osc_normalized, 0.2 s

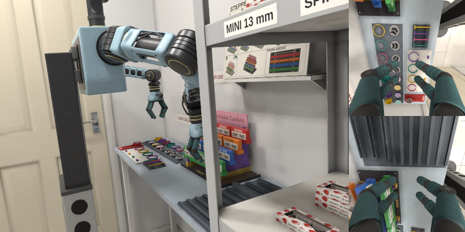R 346 -243 147, 13 1 -99, -99 0 -13, 39, tips 19 -28 131, 19 27 131, -19 27 131, -19 -27 131. L 368 294 244, 1 0 -100, -100 -1 -1, 32, tips 19 24 131, 19 -24 132, -19 -25 132, -19 24 131. Base. Camera -145 -1118 451, 39 91 -14, 91 -41 -9

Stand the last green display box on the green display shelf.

[-0.105, -0.168, 0.048, 0.002, 0.073, -0.001, 0.18, 0.000, -0.013, 0.000, 0.000, 0.009, 0.000, 0.000, 0.009, 0.000, 0.000, -0.009, 0.000, 0.000, 0.000, 0.000, 0.000, 0.000, 0.000, 0.44, 0.000, 0.000, 0.000, 0.000, 0.000, 0.000, 0.000, 0.000, 0.000, 0.000, 0.000, 0.000, 0.000, 0.000, 0.000]
